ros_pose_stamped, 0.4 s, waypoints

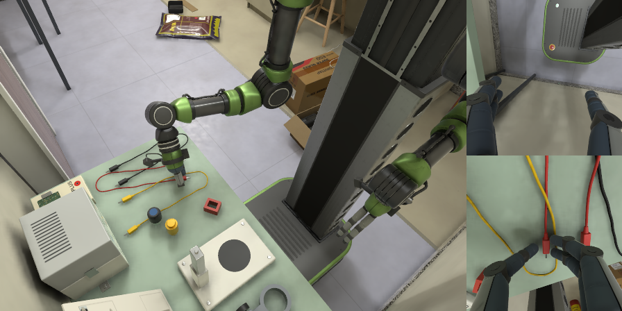R 416 -225 23, -10 1 -99, -35 -94 2, 18, tips 0 -18 145, 12 17 147, -12 17 147. L 93 220 67, 20 0 -98, -98 0 -20, 126, tips 0 75 145, 12 -74 147, -12 -74 147. Base. Camera 624 283 873, -38 -46 -81, -81 59 4
right_pose: {position: {x: 0.4155, y: -0.2245, z: 0.0228}, orientation: {x: 0.983, y: -0.178, z: -0.052, w: 0.002}}
right_gripper: {position: 0.0176}
right_thumb: {thumb_x: 0.0000, thumb_y: -0.0177, thumb_z: 0.1453}
right_index: {index_x: 0.0115, index_y: 0.0173, index_z: 0.1467}
right_middle: {middle_x: -0.0115, middle_y: 0.0167, middle_z: 0.1467}
left_pose: {position: {x: 0.0928, y: 0.2203, z: 0.0671}, orientation: {x: -0.704, y: 0.703, z: -0.072, w: 0.069}}
left_gripper: {position: 0.1261}
left_thumb: {thumb_x: 0.0000, thumb_y: 0.0752, thumb_z: 0.1454}
left_index: {index_x: 0.0115, index_y: -0.0741, index_z: 0.1465}
left_middle: {middle_x: -0.0115, middle_y: -0.0741, middle_z: 0.1465}
base: {forward: 0.0000, left: 0.0000, turn_left: 0.000}

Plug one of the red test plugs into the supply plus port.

right_pose: {position: {x: 0.4156, y: -0.2245, z: 0.0155}, orientation: {x: 0.983, y: -0.178, z: -0.051, w: 0.002}}
right_gripper: {position: 0.0190}
right_thumb: {thumb_x: 0.0000, thumb_y: -0.0185, thumb_z: 0.1457}
right_index: {index_x: 0.0115, index_y: 0.0177, index_z: 0.1470}
right_middle: {middle_x: -0.0115, middle_y: 0.0171, middle_z: 0.1470}
left_pose: {position: {x: 0.0925, y: 0.2204, z: 0.0671}, orientation: {x: -0.704, y: 0.703, z: -0.072, w: 0.069}}
base: {forward: 0.0000, left: 0.0001, turn_left: 0.000}
